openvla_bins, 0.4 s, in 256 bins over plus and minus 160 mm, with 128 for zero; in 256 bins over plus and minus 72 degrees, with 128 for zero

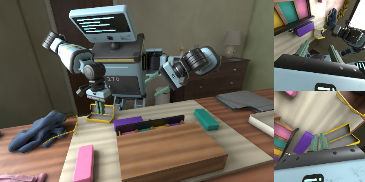R -179 102 691, 3 92 39, -88 -17 45, 9. L 70 -15 619, -77 50 39, -60 -77 -21, 66. Base. Camera 1277, -5 -92 -39

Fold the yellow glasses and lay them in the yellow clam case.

73 134 120 125 87 126 83 128 128 128 128 128 128 152 128 128 128
